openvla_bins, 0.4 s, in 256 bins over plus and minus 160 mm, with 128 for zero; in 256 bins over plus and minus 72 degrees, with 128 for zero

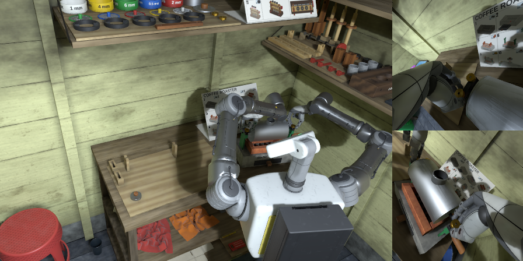R 551 -31 1795, -7 81 58, -68 -46 56, 19, tips 15 31 134, 26 66 135, 7 67 135, -11 43 69. L 277 -8 1730, -6 81 58, 97 19 -17, 19, tips 15 -32 134, 25 -67 135, 7 -68 136, -11 -43 68. Base. Camera 1202, 7 -81 -58

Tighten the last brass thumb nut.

128 128 127 122 186 168 10 128 128 128 128 127 128 128 127 128 128 129 125 128 128 128 124 186 169 10 128 124 127 128 131 127 128 129 127 128 127 125 128 128 128
